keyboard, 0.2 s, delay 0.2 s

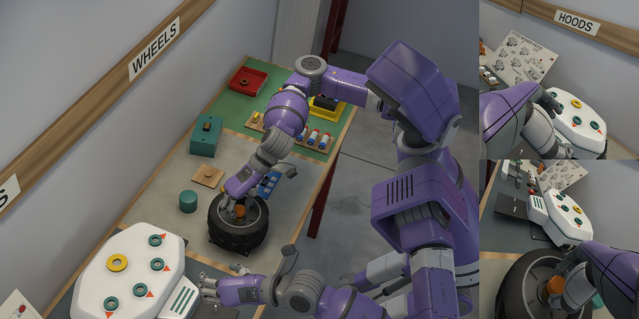R 82 1180 1003, 0 100 0, -87 0 -49, 25, tips 15 27 124, 25 67 125, 6 67 125, -10 42 56. L 29 1058 715, -37 57 73, 90 1 44, 53, tips 15 -13 124, 21 -81 125, 4 -81 125, -13 -81 122. Base. Camera 2149, 5 70 71, 100 -7 0

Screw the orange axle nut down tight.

R> e25 x15 L> x1
